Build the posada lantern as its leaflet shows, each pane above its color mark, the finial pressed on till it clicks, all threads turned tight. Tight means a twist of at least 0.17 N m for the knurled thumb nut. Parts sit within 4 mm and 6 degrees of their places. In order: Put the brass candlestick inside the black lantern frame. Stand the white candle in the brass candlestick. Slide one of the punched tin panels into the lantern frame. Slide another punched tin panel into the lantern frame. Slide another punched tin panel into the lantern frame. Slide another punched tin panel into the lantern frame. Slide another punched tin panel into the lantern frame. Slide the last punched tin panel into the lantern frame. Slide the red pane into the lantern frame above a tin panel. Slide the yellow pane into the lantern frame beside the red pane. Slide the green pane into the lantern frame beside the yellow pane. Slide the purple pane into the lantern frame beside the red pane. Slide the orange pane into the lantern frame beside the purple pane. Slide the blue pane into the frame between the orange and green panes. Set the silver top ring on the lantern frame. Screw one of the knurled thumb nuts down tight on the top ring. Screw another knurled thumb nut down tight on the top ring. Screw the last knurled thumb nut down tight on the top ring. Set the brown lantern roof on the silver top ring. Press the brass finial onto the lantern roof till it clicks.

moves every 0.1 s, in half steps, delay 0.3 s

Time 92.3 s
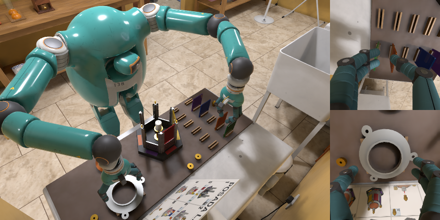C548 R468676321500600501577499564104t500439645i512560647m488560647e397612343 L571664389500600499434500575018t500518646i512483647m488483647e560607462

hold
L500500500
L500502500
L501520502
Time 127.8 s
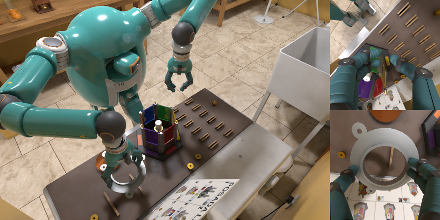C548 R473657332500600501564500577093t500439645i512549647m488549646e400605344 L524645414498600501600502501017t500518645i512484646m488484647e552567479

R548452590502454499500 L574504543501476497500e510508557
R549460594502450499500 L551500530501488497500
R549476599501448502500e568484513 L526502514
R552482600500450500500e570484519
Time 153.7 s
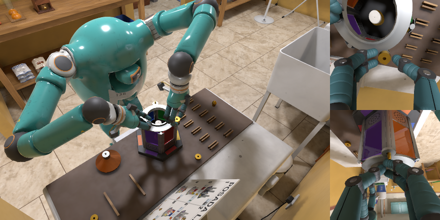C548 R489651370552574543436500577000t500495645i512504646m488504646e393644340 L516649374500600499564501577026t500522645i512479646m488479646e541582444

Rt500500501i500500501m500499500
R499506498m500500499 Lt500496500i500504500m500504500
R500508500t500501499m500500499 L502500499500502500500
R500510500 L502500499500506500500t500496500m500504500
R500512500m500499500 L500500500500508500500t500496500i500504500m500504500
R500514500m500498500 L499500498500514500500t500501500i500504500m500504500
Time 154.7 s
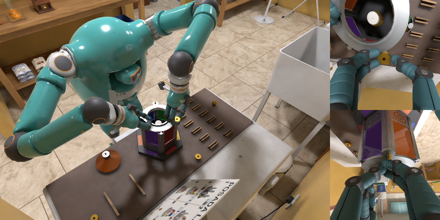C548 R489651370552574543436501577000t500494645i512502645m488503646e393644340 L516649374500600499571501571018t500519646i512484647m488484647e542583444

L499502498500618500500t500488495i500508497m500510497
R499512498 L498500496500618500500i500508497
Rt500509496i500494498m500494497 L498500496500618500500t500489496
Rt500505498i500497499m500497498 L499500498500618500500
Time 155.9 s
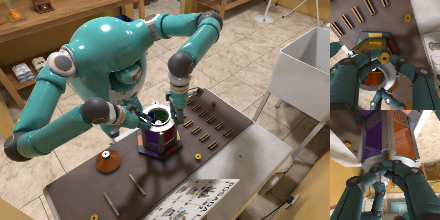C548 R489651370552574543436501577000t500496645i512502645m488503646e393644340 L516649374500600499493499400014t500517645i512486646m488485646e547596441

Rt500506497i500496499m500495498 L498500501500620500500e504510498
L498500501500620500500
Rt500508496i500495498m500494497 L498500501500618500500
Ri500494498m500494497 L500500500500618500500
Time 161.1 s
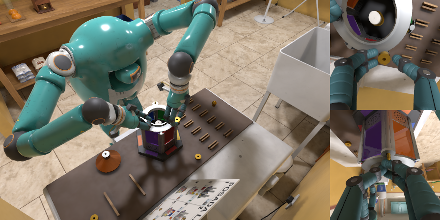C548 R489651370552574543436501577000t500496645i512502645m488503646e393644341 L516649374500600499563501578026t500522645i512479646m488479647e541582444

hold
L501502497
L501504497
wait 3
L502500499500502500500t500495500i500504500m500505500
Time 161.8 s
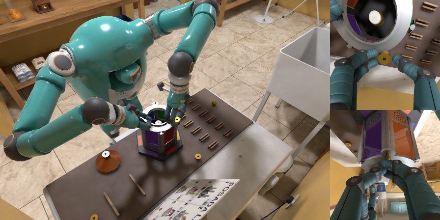C548 R489651370552574543436501577000t500496645i512502645m488503646e393644341 L516650374500600499563501577026t500522645i512479646m488479647e541582444

L502500499500504500500
L502500499500506500500t500495500m500505500
L499500498500510500500i500504500m500505500
L499500498500522500500t500501500i500504500m500501500
L499502498500538500500t500499499i500499500
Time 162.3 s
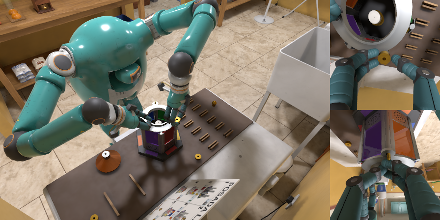C548 R489651370552574543436501577000t500496645i512502645m488503646e393644341 L516650374500600499565501576019t500519646i512482646m488483647e541582444

L501502497501570502500t500493498i500502499m500504498
L502502499501600502500t500488496i500505498m500507497
L501500497500614500500t500486495i500509497m500510497
L499500498500618500500m500510496
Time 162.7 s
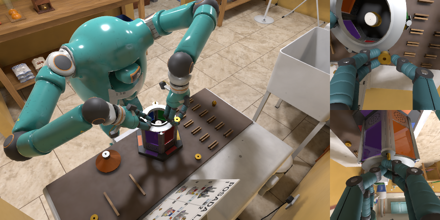C548 R489651370552574543436501577000t500496645i512502645m488503646e393644341 L516650374500600499580501559019t500519646i512483647m488484647e543584444

L498500496500620500500t500488495i500508497
L499500498500618500500
L499500498500618500500e505514496
L497500499500620500500
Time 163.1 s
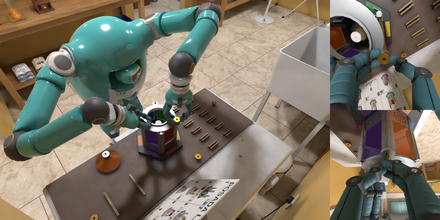C548 R489651370552574543436501577000t500496645i512502645m488503646e393644341 L517650374499600499598500479014t500516645i512485646m488485646e545590443

L497500499500618500500
L497500499500618500500
L497500499500620500500
L498500501500620500500
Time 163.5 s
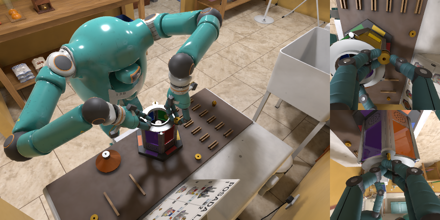C548 R488651370552574543436501577000t500496645i512502645m488503646e393644340 L516650374500600499546499411014t500516645i512485646m488486646e547594442

L498500501500618500500
L498500501500618500500
L500500500500618500500e504510498
L500500500500618500500
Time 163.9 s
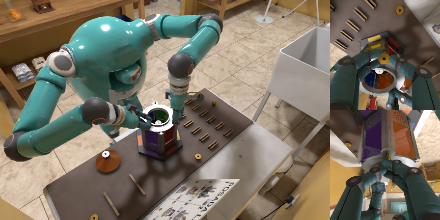C548 R489651370552574543436501577000t500496645i512502645m488503646e393644340 L516650374500600499461499408014t500516645i512485646m488486646e548598441

L500500500500620500500
L500500500500620500500
L500500500500620500500
L500500500500618500500
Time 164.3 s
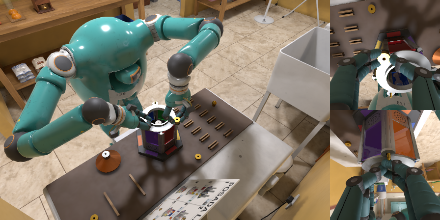C548 R488651370552574543436501577000t500496645i512502645m488503646e393644340 L516650374500600499404500472014t500516645i512485646m488485646e549601440

L502498499500618500500e503508501
L502500499500618500500
L502500499500618500500
L502500499500620500500
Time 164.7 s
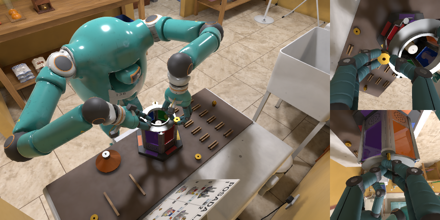C548 R489651370552574543436501577000t500496645i512502645m488503646e393644340 L516650374500600499417501556014t500516645i512485646m488485646e550604440

L501500497500620500500
L501498497500610500500
L499498498500570500500
hold
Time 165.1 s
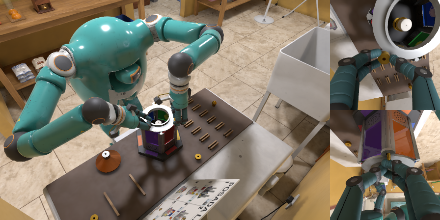C548 R489651370552574543436501577000t500496645i512502645m488503646e393644340 L516650375500600499491501600014t500516645i512485646m488485646e550607440

L499500498500504500500
hold
hold
L499498498500498500500t500491497i500506498m500507498
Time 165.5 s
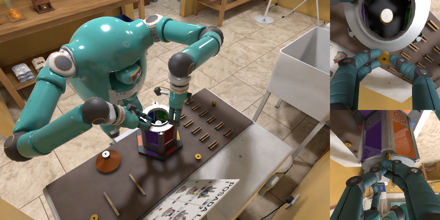C548 R489651370552574543436501577000t500496645i512502645m488503646e393644340 L516650375500600499533501595014t500516645i512485646m488485646e550608439

L499498498500494500500t500497499i500502499m500502499
L499498498500480500500t500501500i500499500m500499500
L499498498500464500500t500502500i500498500m500498500
L499498498500430500500t500503500i500496500m500497500e500488504
L500498500500398500500i500496500m500497500
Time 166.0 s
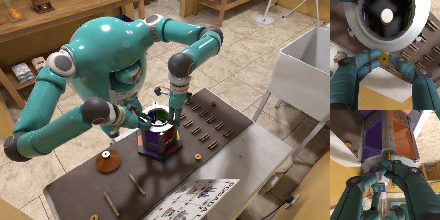C548 R488651370552574543436501577000t500496645i512502645m488503646e393644340 L516650374500600499530501596015t500517645i512485646m488485646e550608439

L500496500500384500500t500502500
L499498498501380502500
L501500497501380502500
L501502497500382500500m500499500e497482503
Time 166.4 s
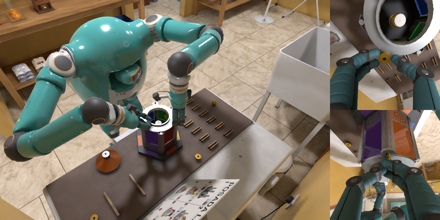C548 R488651370552574543436501577000t500496645i512502645m488503646e393644340 L516649374500600499472501596022t500520646i512482646m488481647e550605440

L501500497500380500500i500499501m500498500
L501500497500380500500t500501500
L501500497500382500500i500499501
L501502497500380500500i500499500
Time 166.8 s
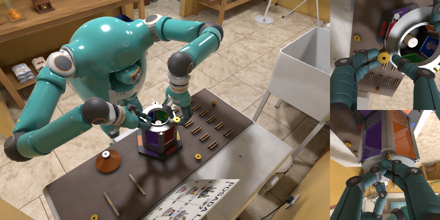C548 R488651370552574543436501577000t500496645i512502645m488503646e393644340 L516649374500600499408500538024t500521646i512481646m488480647e549602440

L502500499500380500500
L502500499500380500500e496480506
L501500497500382500500
L502500499500382500500
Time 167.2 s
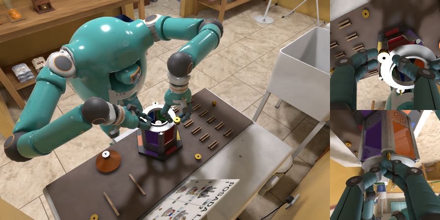C548 R489651370552574543436501577000t500496645i512502645m488503646e393644340 L516649374500600499412500452026t500522646i512479647m488479647e548599441

L502502499500380500500
L502502499501380502500
L502500499500380500500e494478507
L502500499500380500500
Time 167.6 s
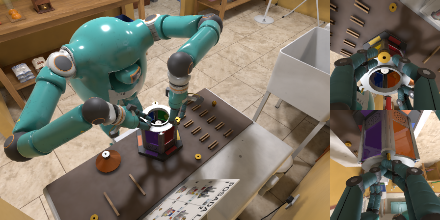C548 R489651370552574543436501577000t500496645i512502645m488503646e393644340 L516649374500600499481499402026t500522646i512479647m488479647e547595441

L502500499500382500500
L502502499500380500500
L502500499500380500500
L501500502500382500500e487472506
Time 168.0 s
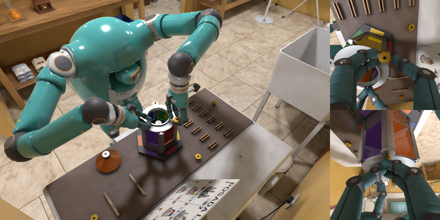C548 R489651370552574543436501577000t500496645i512502645m488503646e393644340 L516649374500600499565500424026t500522646i512479647m488479647e546591442

L501500502500380500500
L500502500500380500500
L502504499500382500500
L500506500500390500500
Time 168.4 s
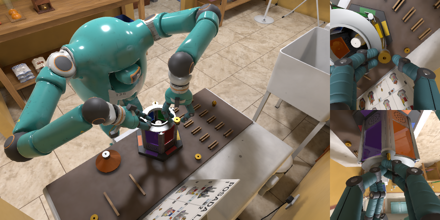C548 R489651370552574543436501577000t500496645i512502645m488503646e393644340 L516649374500600499600500502026t500522646i512479647m488479647e543586444

L500504500500430500500
L500502500501474502500
hold
L501500497500500500500
